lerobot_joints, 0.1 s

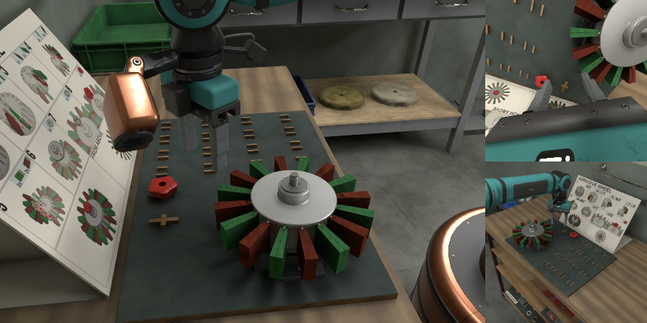R joints -12 18 81 0 81 -31, 821 160 122, 0 0 -100, -69 73 0, 58. Camera 755 647 441, 2 -82 -57, -100 -1 -1
{"j1.pos": -11.9, "j2.pos": 17.8, "j3.pos": 81.4, "j4.pos": 0.0, "j5.pos": 80.6, "j6.pos": -31.4, "grip.pos": 52}

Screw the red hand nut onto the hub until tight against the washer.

{"j1.pos": -9.7, "j2.pos": 22.4, "j3.pos": 78.2, "j4.pos": 0.0, "j5.pos": 79.3, "j6.pos": -61.6, "grip.pos": 52}
